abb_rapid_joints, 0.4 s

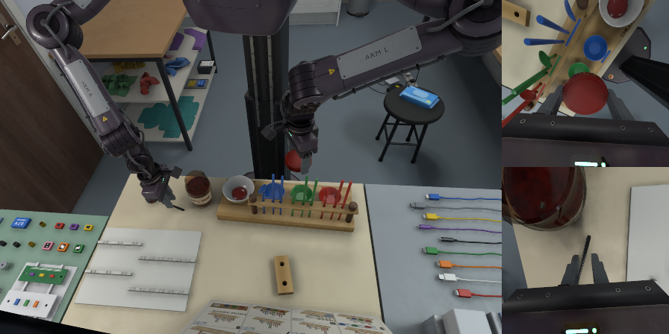R joints 66 31 -122 79 -38 -7 31, 411 -157 40, -2 13 -99, 96 29 2, 20. L joints 72 61 -117 130 -61 -33 104, 249 213 189, 0 0 -100, -76 -65 0, 71. Torso joints 946. Base. Camera 788 339 831, -57 -29 -77, -36 93 -9
T_ROB_R: MoveAbsJ [66.0,30.7,-121.9,78.6,-37.9,-6.5,30.9], vmax, fine, tool0;
T_ROB_R: g_MoveTo 19.9;
T_ROB_L: MoveAbsJ [72.4,60.8,-116.8,130.5,-60.7,-33.2,103.5], vmax, fine, tool0;
T_ROB_L: g_MoveTo 71.2;
Set_torso [946.1];
Set_base [0.0,0.0,0.0];

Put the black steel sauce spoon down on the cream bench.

T_ROB_R: MoveAbsJ [69.1,44.5,-123.5,83.8,-28.9,0.8,9.4], vmax, fine, tool0;
T_ROB_R: g_MoveTo 59.9;
T_ROB_L: MoveAbsJ [71.7,37.2,-111.3,121.1,-68.7,-29.0,127.5], vmax, fine, tool0;
T_ROB_L: g_MoveTo 59.0;
Set_torso [944.7];
Set_base [0.1,0.0,0.0];
